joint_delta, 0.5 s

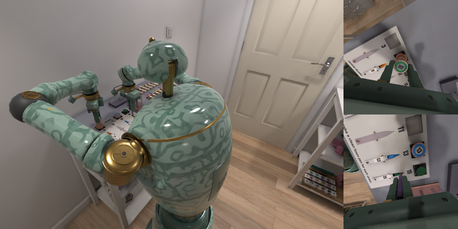R joints 102 35 -78 114 137 -125 33, 463 -125 73, -1 0 -100, 100 -1 -1, 11. L joints 126 18 -108 92 139 -94 148, 525 54 83, 0 0 -100, 77 -64 0, 36. Torso joints 206. Base. Camera -168 420 625, 44 -68 -59, -82 -57 3

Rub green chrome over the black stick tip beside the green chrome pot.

R493505506530496499524489 L500500500500500500500486 B500500500
